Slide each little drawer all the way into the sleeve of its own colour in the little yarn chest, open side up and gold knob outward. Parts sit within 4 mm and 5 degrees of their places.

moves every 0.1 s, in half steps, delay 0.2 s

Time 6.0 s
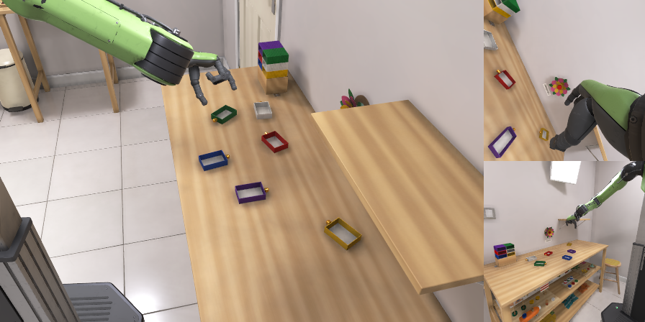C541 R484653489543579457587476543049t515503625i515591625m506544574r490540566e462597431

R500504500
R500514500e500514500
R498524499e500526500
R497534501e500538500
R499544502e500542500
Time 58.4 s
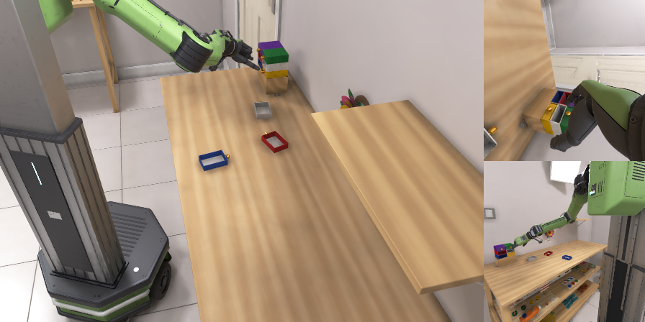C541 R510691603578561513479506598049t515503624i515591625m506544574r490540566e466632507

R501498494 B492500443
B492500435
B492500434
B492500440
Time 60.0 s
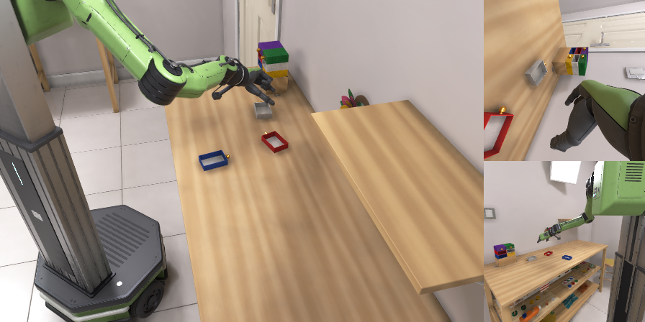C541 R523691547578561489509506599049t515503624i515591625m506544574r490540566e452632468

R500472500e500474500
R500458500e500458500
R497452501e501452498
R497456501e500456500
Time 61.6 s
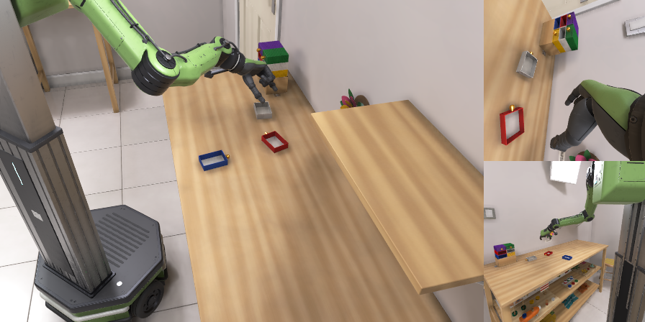C541 R519686537550575458559505580049t515503624i515591625m506544574r490540566e447630474

R482526464505566515500
R481528466504566514500
R480528467504566514500
R478526466501566510500
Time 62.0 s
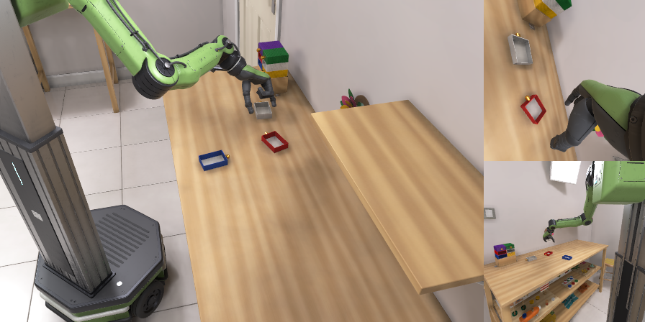C541 R514692529517582445589511544049t515503624i515591625m506544574r490540566e445637483

R476526465499566509500
R475528464498566508500
R472528468497566505500
R471528469494566503500
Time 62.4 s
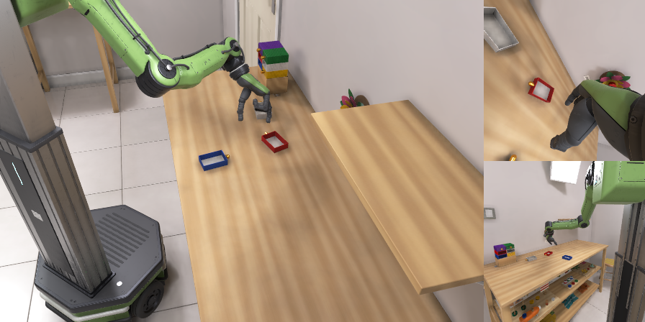C541 R508698523488583445599517503049t515503624i515591625m506544574r490540566e445640489

R470528471492566502500
R468530472487566502500
R467530474487566499500
R465530477483564497500
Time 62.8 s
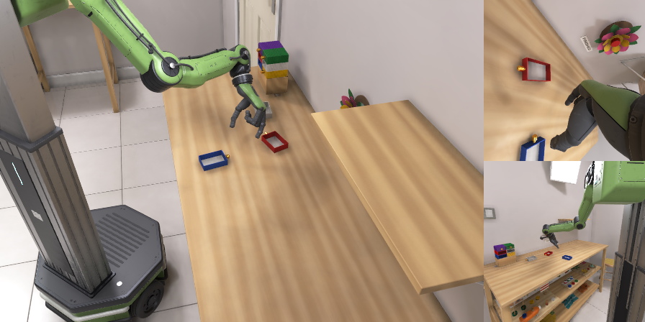C541 R500705516457579456584517449049t515503624i515591625m506544574r490540566e446643502

R464528479481562496500
R467528481480560495500
R471524486482548494500
R478516490487534495500
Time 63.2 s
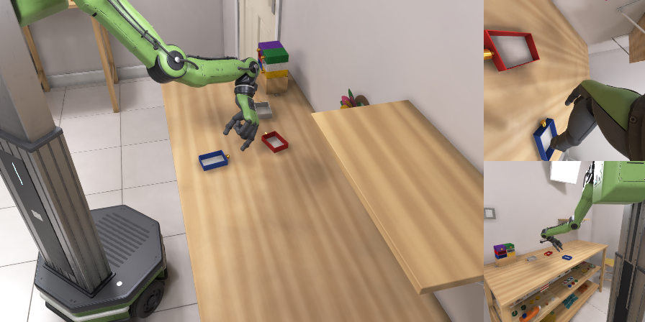C541 R492711513442575470552506415049t515503624i515591625m506544574r490540566e449642513

R488508493493518496500
hold
R498500499500500500500
hold
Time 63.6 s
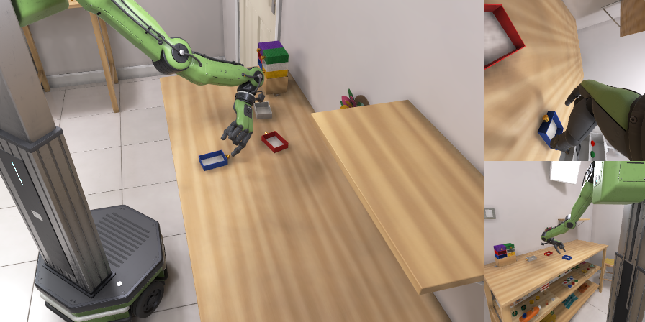C541 R489714512439575475537499407049t515503624i515591625m506544574r490540566e451640518

R498502499
R489516496
R478534490501500503500
R472540488
R476536490t500504500i500496500
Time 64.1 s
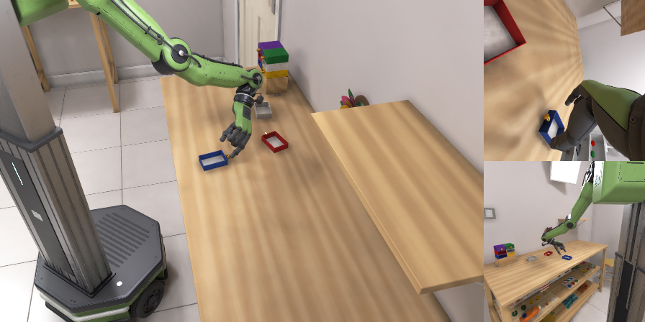C541 R486717510438575475537500407049t515503624i515591625m506544574r490540566e449641519

R481528493t500505500
R487520495501500498500i500496500
R492512498t501501500i501499500
Rt501505500i501495500m500500499r500500499
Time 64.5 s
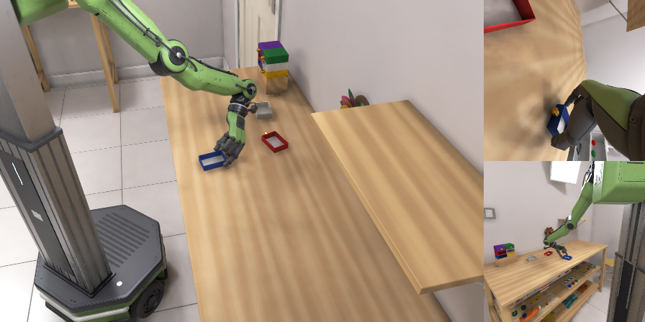C541 R482724509438575475537500407043t514507624i515587625m506544574r490540566e447643519

Rt500502500i500497500m500500501r500500501
Rt500504500i500496500m500499500r500500499
Ri500497500m500500501r500500501
Rt500510500i500489500
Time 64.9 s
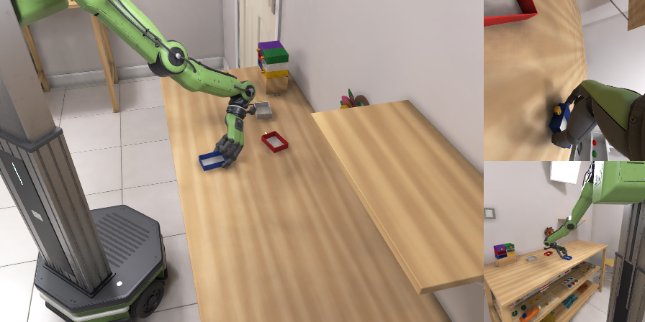C541 R482724509438575475537500407038t515510624i515583625m506544574r490540566e447643519

Rt500502500i500496500
Rt500504500i500496500m500500499r500500499
Rt501506499i501494499m500500497r500500497
hold
Rt500508499i500492499m500500497r500500497
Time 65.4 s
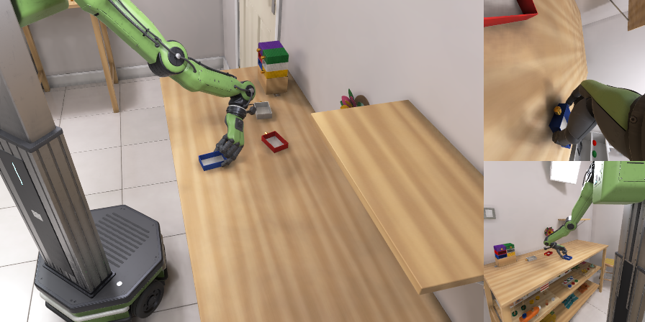C541 R482724509438575475537500407034t515513625i515579626m506544574r490540566e447643519

Rm500500497r500500497
Rm500500497r500500497
Rm500500497r500500497
R500496500
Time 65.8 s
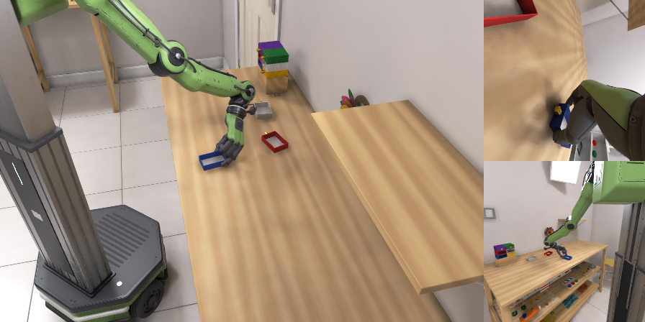C541 R482724509438575475537500407032t515514624i515578625m506544569r490540561e447643519

R500482500496500500500m500500497r500501498
R500468500495496501500
R504468500501484503500
R512474500509468505500i501493500m500501499r500501499
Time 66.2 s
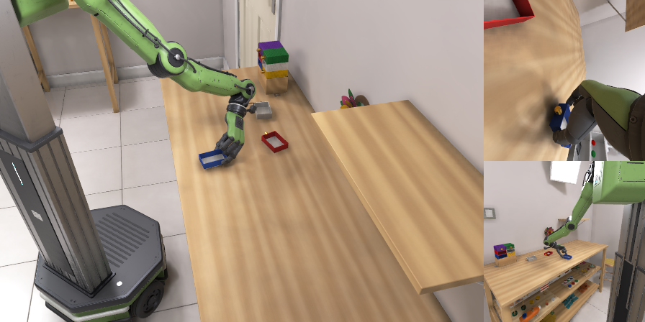C541 R482721509439574473539498408032t515514624i514578625m506544566r490541559e446644516

R523472500516454505500
R532468500518444501500
R539466500518440501500
R540466503516438500500
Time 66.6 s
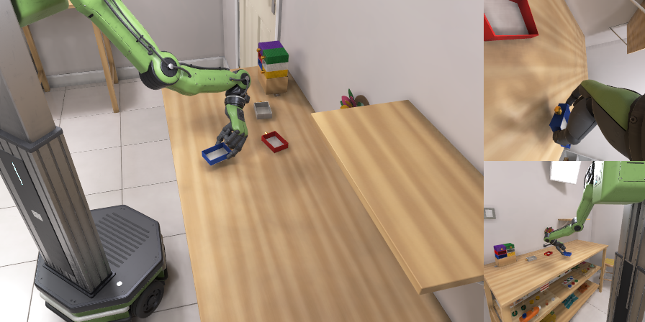C541 R487714508447576462565508424032t515514624i515578626m506545565r490542558e442646503

R543466506513438498500
R542468508511438497500
R541470510507438495500
R538472511506442494500
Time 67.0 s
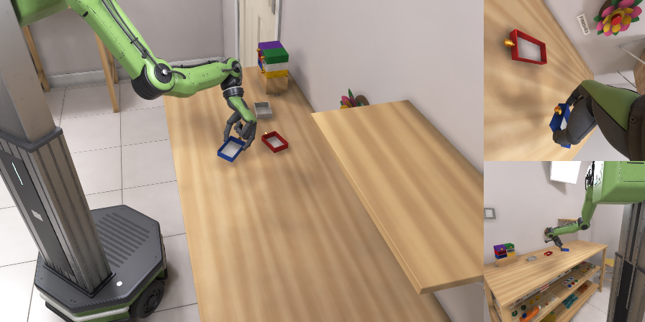C541 R497707508469581450592513463032t515514624i515578626m506545565r490542558e441642489

R531476511503452495500
R520484509502466497500
R510492506501482498500
hold
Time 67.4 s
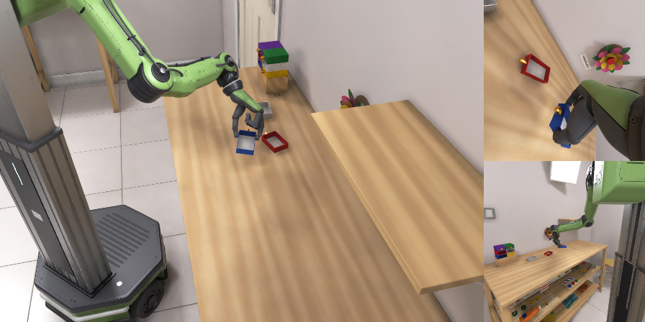C541 R504702510490583445599510498032t515514624i515578626m506545565r490542558e442638480

hold
hold
B500500503
B501500512
B502500526
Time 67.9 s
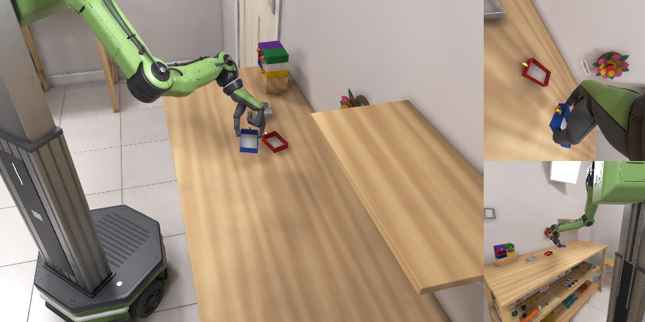C541 R505702511492583445600510500032t515514624i515578626m506545565r490542558e442637479

R501500503 B503500540
R501500505 B503500552
R500498504 B504500561
B504500568
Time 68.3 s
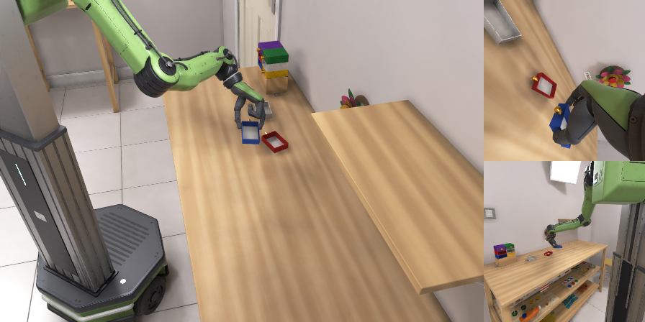C541 R506702528498583444599510511032t515514624i515578626m506545565r490542558e447637490

B505500574
R499500502500498500500 B505500577
B505500577
B505500574
